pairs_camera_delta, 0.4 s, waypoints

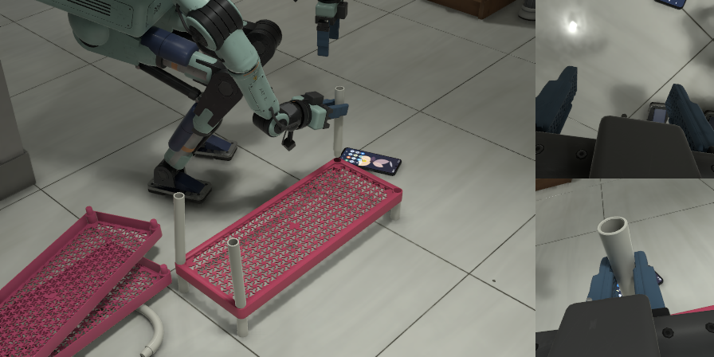R 173 -174 1888, 74 -18 64, 65 44 -62, 21. L 161 -360 2052, 3 81 59, -32 57 -76, 94. Camera 1222, -3 -81 -59

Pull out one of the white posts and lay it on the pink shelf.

R: position x=-51 y=+44 z=-71 rotation rx=-17.7 ry=-10.0 rz=+12.9 grip=-21
